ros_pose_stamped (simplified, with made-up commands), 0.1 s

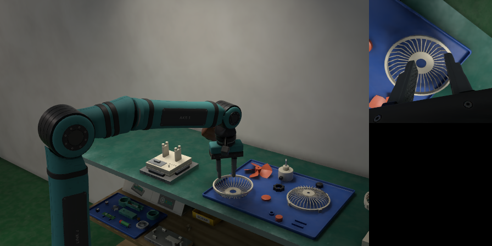R 648 -21 109, 0 1 -100, -84 54 0, 40. Camera -291 -1006 863, 57 73 -38, 78 -63 -5
pose: {position: {x: 0.6476, y: -0.0210, z: 0.1094}, orientation: {x: -0.480, y: 0.877, z: 0.003, w: 0.002}}
gripper: {position: 0.0396}

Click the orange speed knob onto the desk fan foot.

pose: {position: {x: 0.6620, y: -0.0975, z: 0.0956}, orientation: {x: -0.406, y: 0.914, z: 0.002, w: -0.001}}
